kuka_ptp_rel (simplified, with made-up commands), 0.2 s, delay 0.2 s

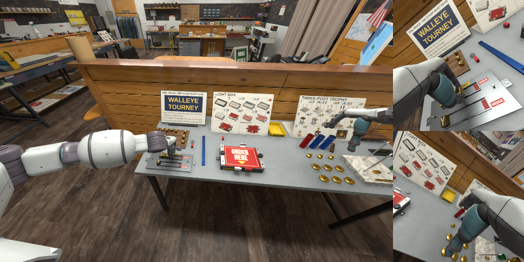R joints 25 73 -1 106 67 -72 17, 620 -559 292, 0 0 -100, 100 0 0, 119, tips 21 -14 152, 30 130 154, 6 130 155. L joints 69 57 -83 118 29 -67 75, 615 216 50, -1 0 -100, -100 -5 1, 8, tips 21 -38 153, 24 -76 155, 9 -55 79. Torso joints 551. Base. Head 7 42. Camera 134 10 688, 74 9 -67, 12 -99 0

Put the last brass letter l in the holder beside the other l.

R: PTP_REL {A1 0.11, A2 -0.04, A3 -0.09, A4 -0.05, A5 -0.02, A6 -0.02, A7 -0.03}
L: PTP_REL {A1 -0.28, A2 -0.36, A3 0.07, A4 -0.46, A5 -0.35, A6 -0.31, A7 0.64}
L: GRIP(0.0)
